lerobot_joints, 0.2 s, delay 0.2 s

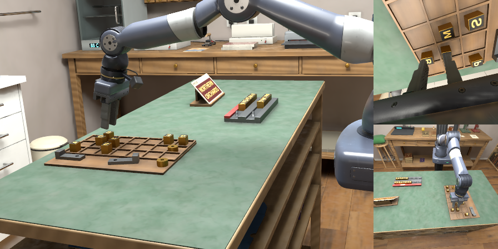R joints -8 74 26 -1 68 2, 772 97 924, 22 2 -98, -11 99 0, 30. Torso joints 541. Base. Camera 13 1096 1243, 45 -86 -26, -89 -45 -6
{"j1.pos": -7.9, "j2.pos": 73.5, "j3.pos": 25.9, "j4.pos": -0.5, "j5.pos": 67.7, "j6.pos": 1.9, "grip.pos": 27, "t1.pos": 540.8, "forward.pos": 0.0, "left.pos": 0.0, "turn_left.pos": 0.0}

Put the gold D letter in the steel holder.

{"j1.pos": -10.1, "j2.pos": 78.7, "j3.pos": 17.0, "j4.pos": -2.5, "j5.pos": 70.1, "j6.pos": 9.9, "grip.pos": 27, "t1.pos": 540.8, "forward.pos": -0.1, "left.pos": 0.1, "turn_left.pos": 0.0}
